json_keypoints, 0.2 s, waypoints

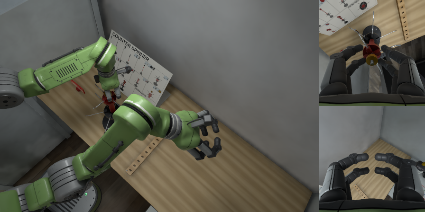R 549 -567 1400, 47 -67 -58, -82 -57 0, 11, tips 19 -14 130, 18 14 130, -18 14 131, -18 -14 131. L 590 -149 1156, 0 0 -100, -59 -81 0, 41, tips 18 28 147, 18 -28 147, -18 -23 145, -18 23 144. Base. Camera 306 -496 1938, 40 17 -90, 54 -84 8
{"right": {"points": [492.5, -486.3, 1469.5, 561.4, -557.9, 1400.4, 535.7, -575.9, 1400.5], "thumb": [19.0, -13.6, 130.4], "index": [18.4, 13.8, 130.2], "middle": [-18.4, 13.5, 130.6], "ring": [-18.4, -13.9, 130.8]}, "left": {"points": [590.8, -149.6, 1276.5, 572.6, -174.0, 1156.5, 608.1, -124.9, 1156.4], "thumb": [18.4, 28.5, 146.7], "index": [18.4, -28.1, 146.6], "middle": [-18.4, -22.8, 144.6], "ring": [-18.4, 23.0, 144.3]}, "base": [0.0, 0.0, 0.000]}

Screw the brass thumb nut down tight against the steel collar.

{"right": {"points": [492.6, -486.5, 1469.4, 561.5, -558.1, 1400.3, 535.7, -576.0, 1400.4], "thumb": [18.9, -13.2, 130.0], "index": [18.4, 13.5, 130.1], "middle": [-18.4, 13.7, 130.7], "ring": [-18.4, -14.1, 130.9]}, "left": {"points": [592.6, -146.4, 1276.5, 579.8, -174.3, 1156.5, 604.1, -118.1, 1156.5], "thumb": [18.4, 28.3, 146.7], "index": [18.4, -28.3, 146.5], "middle": [-18.4, -27.9, 146.6], "ring": [-18.4, 26.5, 145.8]}, "base": [-0.2, -0.1, 0.000]}
